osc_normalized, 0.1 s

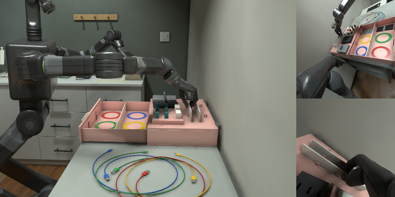R 696 -220 927, 11 -3 -99, 96 -26 11, 0, tips 15 40 124, 23 54 125, 6 54 125, -10 40 61, -21 39 55. L 457 215 1016, 0 0 -100, -57 82 0, 96, tips 15 12 123, 21 -106 124, 4 -106 125, -13 -107 122, -28 -104 102. Base. Camera 263 -1283 1324, 21 93 -31, 98 -22 0

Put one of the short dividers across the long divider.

[0.000, 0.000, 0.000, 0.000, 0.000, 0.000, 1.00, 0.000, 0.000, 0.000, 0.000, 0.000, 0.000, 0.000, 0.000, 0.000, 0.001, 0.003, -0.010, 0.000, 0.000, 0.000, 0.000, 0.000, 0.000, 0.000, 0.000, 0.000, -1.00, 0.000, 0.000, 0.000, 0.000, 0.000, 0.000, 0.000, 0.000, 0.000, 0.000, 0.000, 0.000, 0.000, 0.000, 0.000, 0.000, 0.000, 0.000]
